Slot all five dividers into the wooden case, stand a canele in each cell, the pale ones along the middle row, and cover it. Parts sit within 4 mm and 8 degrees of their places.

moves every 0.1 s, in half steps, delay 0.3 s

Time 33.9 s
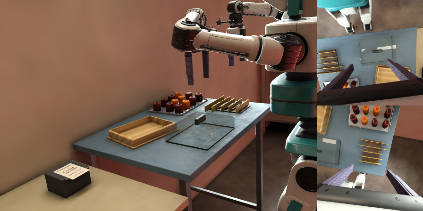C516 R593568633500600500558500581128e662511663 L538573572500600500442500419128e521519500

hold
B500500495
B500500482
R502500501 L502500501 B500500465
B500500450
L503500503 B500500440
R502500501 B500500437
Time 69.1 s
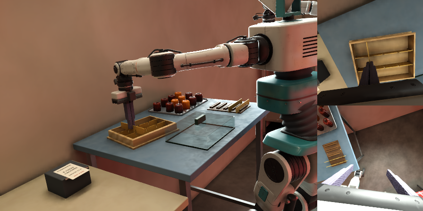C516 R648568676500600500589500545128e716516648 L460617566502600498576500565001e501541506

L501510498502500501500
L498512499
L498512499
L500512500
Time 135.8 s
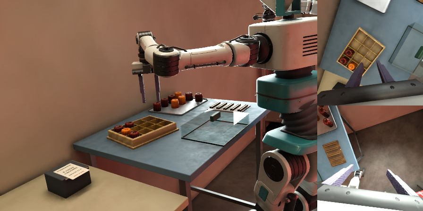C516 R648568676500600500589500545128e716515648 L484590569500600500600500493050e503538498

B500500529
R498500499 L500500497 B500500537
B500500545
R497500500 B500500552
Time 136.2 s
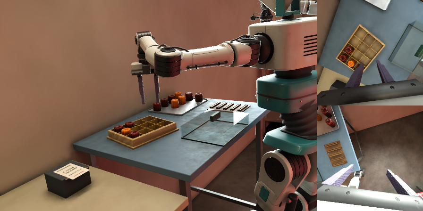C516 R645568676500600500588500548128e713515651 L484590566500600500600500496050e505538494

B500500558
B500500564
L500500497 B500500569
B500500572
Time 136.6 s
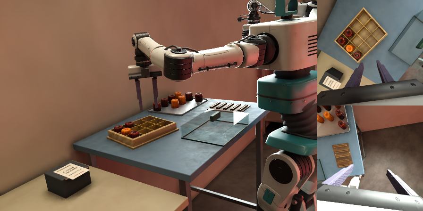C516 R625568676500600500580500560128e697515660 L482590543500600500599500510050e513538476

B500500575
B500500578
B500500580
B500500580
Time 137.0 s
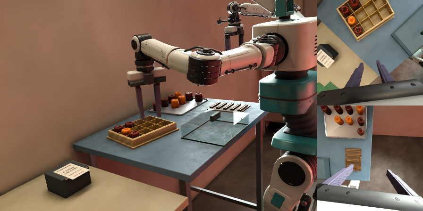C516 R597568671500600500566500575128e671515671 L486590511500600500595500531050e530538452

B500500579
B500500578
B500500576
B500500572
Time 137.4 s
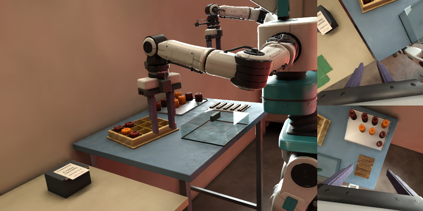C516 R567568658500600500545500589128e639515676 L498590475500600500585500553050e556538429

B500500568
B500500563
B500500558
L499500502 B500500551
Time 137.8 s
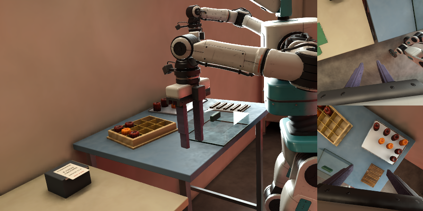C516 R542568639500600500523500597128e607515673 L519590445500600500570500572050e585538414

B500500544
B500500536
R502500501 B500500529
L499500502 B500500521
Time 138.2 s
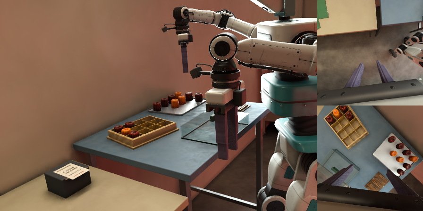C516 R526568621500600500505500600128e584515666 L538590425500600500555500583050e610538407

B500500512
R500500503 L499500502
hold
hold
